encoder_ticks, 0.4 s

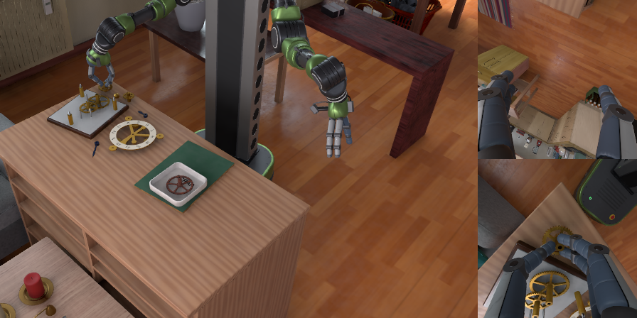R joints 13 -16 104 -25 -60 -135, 385 -329 843, -4 4 -100, -63 78 6, 2, tips 0 -10 145, 12 9 146, -12 10 146. L joints 41 35 73 -29 -110 -44, 532 685 1057, 33 34 -88, -94 6 -33, 126, tips 0 75 145, 12 -74 147, -12 -74 147. Torso joints 746. Base. Camera 1761 930 2073, -67 -32 -67, -46 89 4
2200,1867,3234,1764,1362,510,2,0,-10,145,12,9,146,-12,10,146,2513,2449,2883,1716,795,1551,126,0,75,145,12,-74,147,-12,-74,147,746,0,0,2048

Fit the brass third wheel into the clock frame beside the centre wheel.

2161,1908,3310,1767,1240,495,0,0,-7,143,12,6,145,-12,6,144,2513,2450,2882,1716,796,1552,126,0,75,145,12,-74,147,-12,-74,147,746,0,0,2048
